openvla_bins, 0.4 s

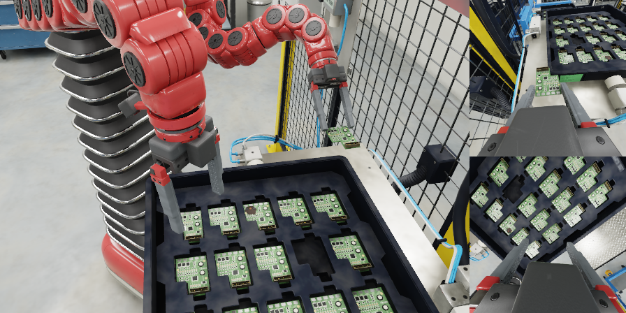R -54 71 568, 10 78 62, -60 55 -59, 80. L 237 -74 892, 15 96 -24, -98 12 -14, 54. Camera 1618, 0 -77 -64

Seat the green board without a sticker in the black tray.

128 128 128 128 128 128 255 120 175 78 138 129 129 139
